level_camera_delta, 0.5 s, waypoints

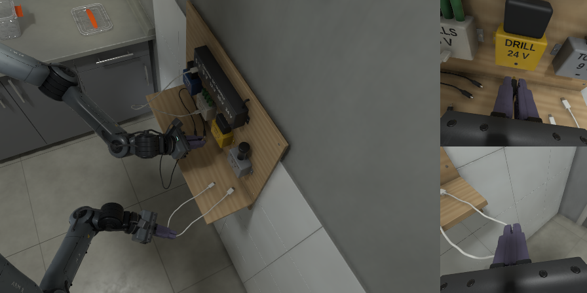R -56 1044 264, 87 47 -12, -13 0 -99, 2. L 23 924 562, 79 47 40, 45 0 -89, 10. Base. Camera 1055, 9 86 51, 99 -10 0

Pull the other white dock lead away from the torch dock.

R498500502500500500498 L502500500500500500490
